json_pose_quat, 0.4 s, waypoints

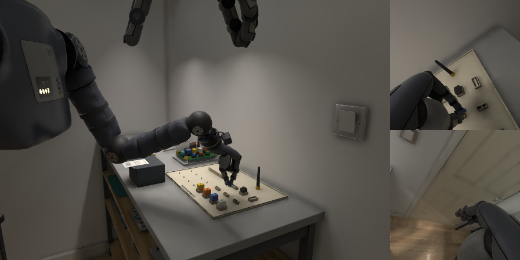R 401 -271 453, 0 0 -100, 100 0 0, 96, tips 15 -12 123, 21 106 124, 4 106 125, -13 107 122, -28 104 102. L 549 213 73, 0 0 -100, -87 -49 0, 0, tips 15 -38 124, 17 -53 125, 6 -45 64, -10 -41 57, -22 -41 51. Base. Camera 390 -574 414, 6 97 -21, 100 -6 0
{"right": {"position": [0.401, -0.271, 0.453], "rotation": [0.001, -0.707, -0.707, 0.000], "gripper": 0.096, "thumb": [0.015, -0.012, 0.123], "index": [0.021, 0.106, 0.124], "middle": [0.004, 0.106, 0.125], "ring": [-0.013, 0.107, 0.122], "little": [-0.028, 0.104, 0.102]}, "left": {"position": [0.549, 0.213, 0.073], "rotation": [0.000, 0.863, -0.505, 0.002], "gripper": 0.000, "thumb": [0.015, -0.038, 0.124], "index": [0.017, -0.053, 0.125], "middle": [0.006, -0.045, 0.064], "ring": [-0.010, -0.041, 0.057], "little": [-0.022, -0.041, 0.051]}, "base": [0.000, 0.000, 0.000]}

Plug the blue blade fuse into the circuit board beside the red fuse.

{"right": {"position": [0.400, -0.270, 0.454], "rotation": [0.000, -0.707, -0.707, 0.000]}, "left": {"position": [0.489, 0.283, 0.102], "rotation": [-0.004, 0.863, -0.505, 0.005], "thumb": [0.016, -0.050, 0.119], "index": [0.018, -0.042, 0.120], "middle": [0.006, -0.045, 0.063], "ring": [-0.010, -0.043, 0.056], "little": [-0.022, -0.042, 0.050]}}
